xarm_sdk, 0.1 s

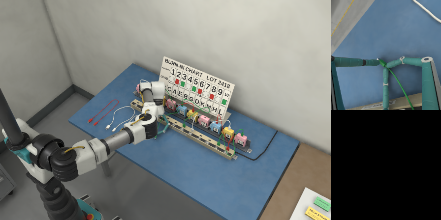R 581 -217 773, -47 -22 -86, 77 37 -52, 16, tips 0 -25 167, 8 5 168, -8 4 168. Base. Camera -272 -955 2300, 52 40 -75, 57 -82 -4
arm.set_servo_cartesian([580.8, -216.5, 772.8, -148.9, 0.1, 115.5])
arm.set_gripper_position(77)
arm.move_thumb(0.0, -24.9, 167.2)
arm.move_index(8.0, 4.6, 167.7)
arm.move_middle(-7.6, 4.4, 168.0)
base.move(0.0, 0.0, 0.0)

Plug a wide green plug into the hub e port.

arm.set_servo_cartesian([581.9, -216.3, 774.3, -148.9, 0.1, 115.5])
arm.set_gripper_position(62)
arm.move_thumb(0.0, -19.9, 168.2)
arm.move_index(7.9, 5.2, 167.3)
arm.move_middle(-7.5, 5.0, 167.5)
